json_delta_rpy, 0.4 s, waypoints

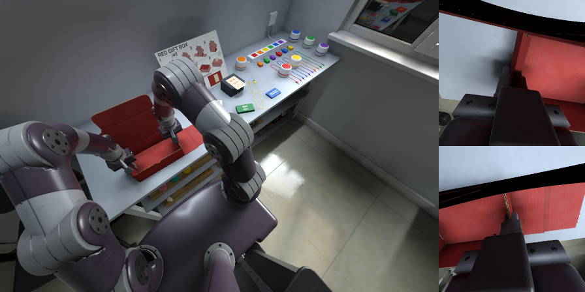R 467 -131 56, 10 0 -100, -3 -100 0, 3. L 471 110 35, 7 2 -100, -3 -100 -3, 13. Base. Camera -7 -42 711, 39 -32 -86, -63 -78 0

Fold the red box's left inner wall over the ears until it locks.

{"right": {"position": {"x": -0.9, "y": 0.1, "z": -5.9}, "rotation": {"roll": -0.5, "pitch": 0.4, "yaw": 0.2}, "grip": 0.00}, "left": {"position": {"x": 0.8, "y": 1.8, "z": -5.8}, "rotation": {"roll": 1.0, "pitch": 0.2, "yaw": 0.3}, "grip": 0.00}, "base": {"forward": 0.1, "left": 0.5, "turn_left": 0.0}}
